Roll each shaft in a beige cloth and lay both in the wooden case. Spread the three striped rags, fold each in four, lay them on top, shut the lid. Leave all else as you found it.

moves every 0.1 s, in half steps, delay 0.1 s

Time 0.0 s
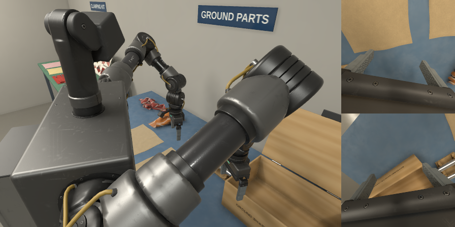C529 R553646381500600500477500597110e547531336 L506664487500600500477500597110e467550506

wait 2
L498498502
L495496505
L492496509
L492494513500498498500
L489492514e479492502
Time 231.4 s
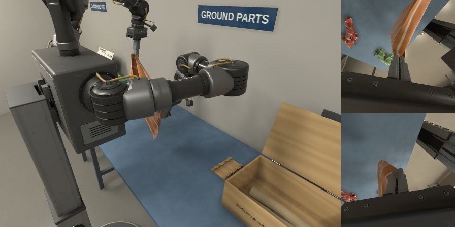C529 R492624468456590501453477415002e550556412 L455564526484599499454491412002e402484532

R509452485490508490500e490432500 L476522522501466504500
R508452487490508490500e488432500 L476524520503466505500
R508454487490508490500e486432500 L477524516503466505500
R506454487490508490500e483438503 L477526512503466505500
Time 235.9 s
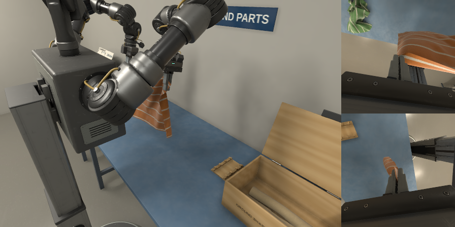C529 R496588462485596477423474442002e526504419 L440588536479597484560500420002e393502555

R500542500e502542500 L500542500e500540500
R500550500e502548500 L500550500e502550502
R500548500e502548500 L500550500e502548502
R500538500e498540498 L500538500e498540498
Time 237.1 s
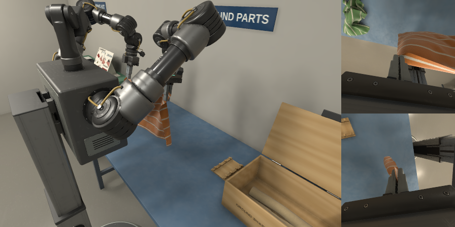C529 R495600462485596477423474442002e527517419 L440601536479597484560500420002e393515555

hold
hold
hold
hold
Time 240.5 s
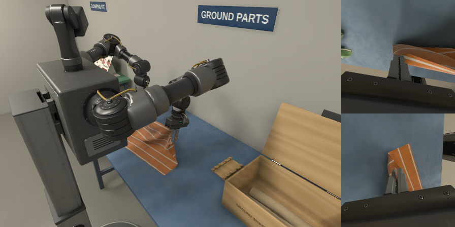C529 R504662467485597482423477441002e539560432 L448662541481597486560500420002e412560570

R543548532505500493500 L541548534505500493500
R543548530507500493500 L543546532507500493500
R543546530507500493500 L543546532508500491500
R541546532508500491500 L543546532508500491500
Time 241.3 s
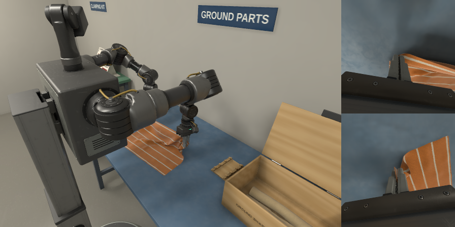C529 R521681479494599489421488440002e535573439 L464681554491599493560500420002e421574567

R543544532507500493500e491548506 L541544532508498491500
R536538527505500493500 L536536527
R530530524505500493500 L530530524505500495500
R525522521505500495500 L527524521503500494500
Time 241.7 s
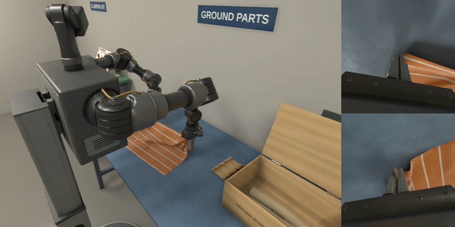C529 R529689485499600492421494440002e533581441 L472689560495600496561500420002e427580564

R525520521505500497500 L525520521503500494500
R525520519503500496500 L525518519503500496500
R527520519503500496500e487530506 L527518519505500497500
R525518519503500496500e489530504 L525518519505500497500e511526486
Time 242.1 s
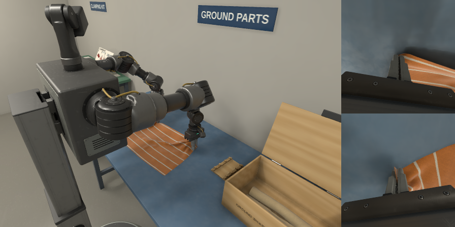C529 R534693489501600494420497440002e530586443 L477693564498600498560500420002e430584562

R522516516503500496500 L522516516503500496500
R514510511503500496500 L512512510
hold
hold
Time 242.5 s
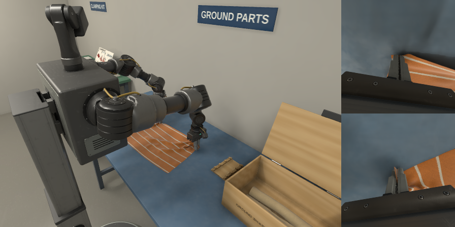C529 R538696492503600496420500439002e527591445 L481696567500600500560500420002e432588560

hold
hold
hold
R505500505500500500510 L497500506500500500510
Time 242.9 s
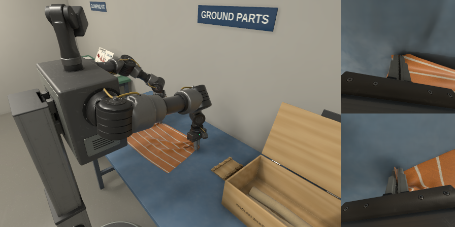C529 R538696492503600496420500439002e528591445 L481696567500600500560500420002e433588559

R509500506500500500522 L492500509500500500522
R511500508 L490500512
R509500508500500500528 L492500511500500500525
R508498510e491512505 L492500511
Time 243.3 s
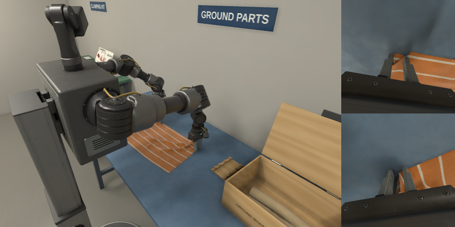C529 R539696493503600496420500440029e527591446 L480696569500600500560500420031e432588560

R509500508e491514503 L492500509
R508500503
R504498501 L500496502
R502486500 L500484502
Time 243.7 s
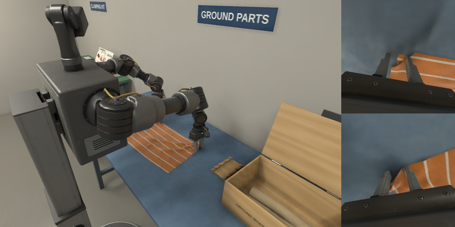C529 R541696494503600496420500440036e525593447 L478696570500600500560500420036e430588561

R504472503 L501470504
R504458503 L501458504
R502452500500500500503 L501454504502498500500
R500448498502500500500 L498458502500490500500
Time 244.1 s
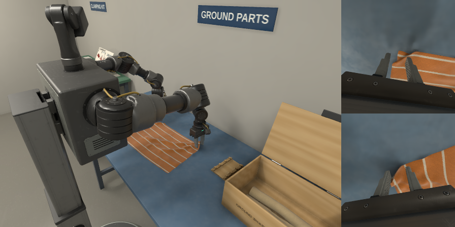C529 R542690495503600496420500440036e526590446 L479690571500600500560500420036e430585562

R495444493502500500509 L498462500500480500503
R491434484502500502500 L496468497500470500500
R486420477502500502508 L498468498500464500503
R483408471504500503500 L494472497500462500500
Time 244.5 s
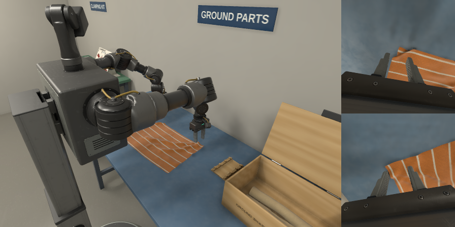C529 R540678493503600497420500440052e532581442 L478683571500600500571500430042e427580564

R479404470504500503505 L495472495500462500500
R481410470503500505500 L495472493500460500500
R482424474 L497470495500460500504
R487442481e513454474 L497472495500462500500
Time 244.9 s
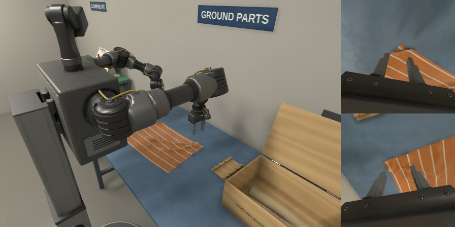C529 R537660487501600500420501440058e540568432 L477677570500600500588500452046e424578566

R490460488500500502500e502456488 L497472495500462502500
R495478493e499470496 L495472495500462500500
R496492497500500502503 L495472495500460500504
L495472495500460500500
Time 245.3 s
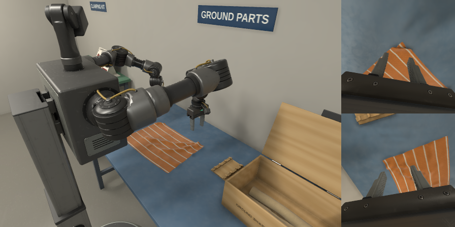C529 R535653485500600500420500440058e541560429 L477672569500600501597500477050e422576567

L497472493498462502500
L497472493500462500500
Re500500500 L497470493500462500504e493478503
L495470495500462500500e493474503
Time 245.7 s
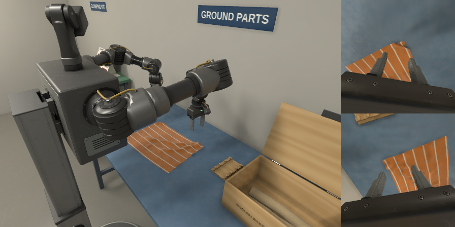C529 R535653485500600500420500440061e541560429 L476666568500600500600500504054e420574568

L495470495500460500500e496468501
L495472495500460500500e496470501
L497470493500462500504e500468498
L497472495500462500500e494474501
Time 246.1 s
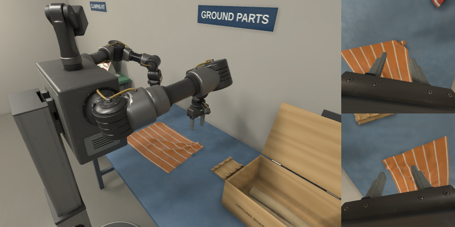C529 R535653485500600500420500440061e541560429 L475660567500600500595500530058e419568568

R500502498 L495472493500462502500e496478499
L495470495498462502500e496480499
L497472495498464500500e498476498
L496484497500476500500e496482499
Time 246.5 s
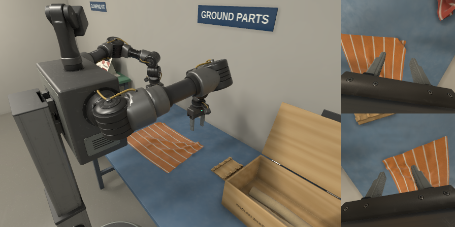C529 R535653485500600500420500440061e541560429 L474654566500600500584500554058e418564568

L498494498500490500503
hold
hold
hold
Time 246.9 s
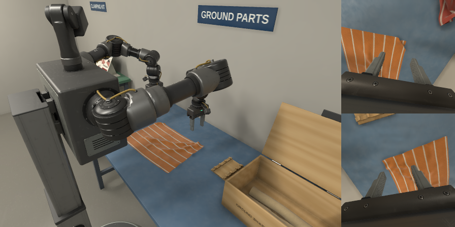C529 R535653485500600500420500440061e541560429 L474653566500600500580500561061e418561568

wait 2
R503512507500498500496 L505512497500500500496
R505528515500496500490 L511528496500500500490
R508550526500494500500 L517550495
R510564532500492500491 L523566494500498500491
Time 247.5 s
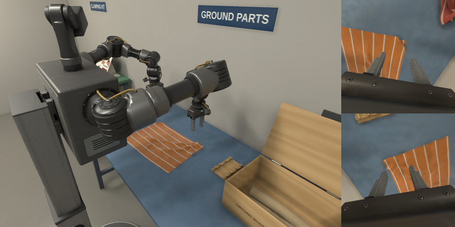C529 R535655486500600500421500439051e540562430 L475655565500600500580500560051e419563568

R513580539500492500500 L528582491
R514590545500490498492 L533592488500496500492
R514592545500490498500 L533594488
R512588545502488498496 L533588488500498498496
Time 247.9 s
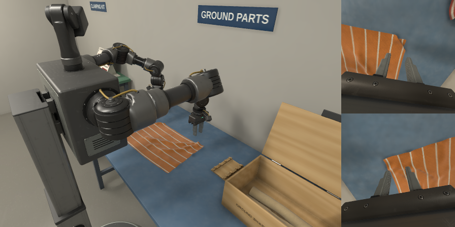C529 R538670494499600500425499434034e535573439 L480671564499600500579501562034e426574565

R510576536502490500500 L524574492502498498500
R508566526 L516562493
R505554515500498498500 L509552495e522530482
R503550507 L505548497
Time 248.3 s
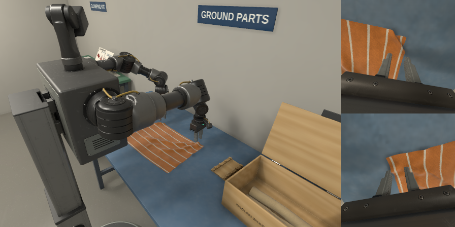C529 R540686501499600500429499430030e525587448 L485686562500600500578500563030e433585560

R502546502 L502542498
R500540500 L500538500
R500528500 L500526500
R498516500 L500518500
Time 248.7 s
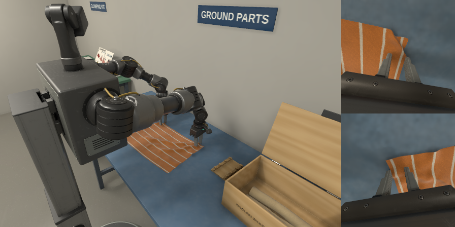C529 R541695502500600500429500429030e519595451 L486695561500600500578500563030e436590557

R502508500
L500504500
R500504500
hold
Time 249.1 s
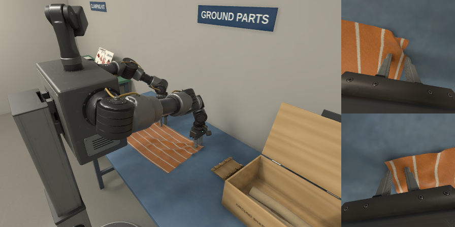C529 R541698502500600500429500429030e517598452 L486698561500600500578500563030e436592556

hold
R498502500500500500496 L498504500498500500496
R496502497500500500491 L496504497498500500490
L494504497500500500494
R497502495500500500492 L494504497500500502497
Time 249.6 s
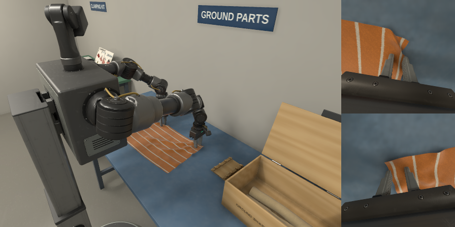C529 R540698502500600500429500429026e518597451 L486698561500600500578500563020e436592556

R497502495 L494504497
R497502495500500502497 L495504495500500502492
R496502497 L495504495500500500500
R496502497500500500496 L495504495500500500497
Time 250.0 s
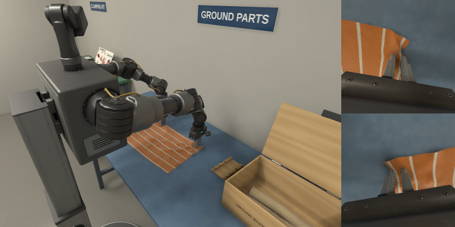C529 R540698501500600500429500429015e519597450 L485698561500600500578500563014e435592557

R495502495 L494504497
R497502495500500500497 L494504497500500502497
R497502495 L494504497
R496502497500500502497 L495504495498500500497
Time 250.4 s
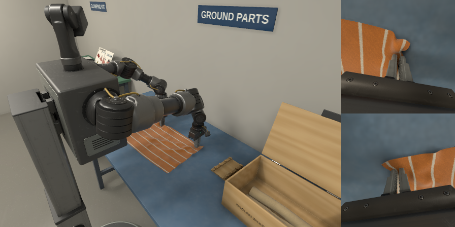C529 R539698500500600501429501429007e521596449 L484698560500600500578500563007e435592557

R496502497 L495504495
R496504497 L494504497
R497504495 L494504497500500502500
R497502495 L494504497
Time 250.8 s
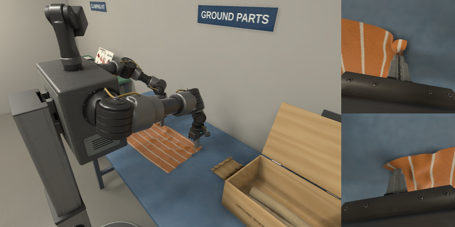C529 R538698500500600501429500429000e522596449 L484698560501600500578500563002e434592558

hold
hold
hold
hold
hold
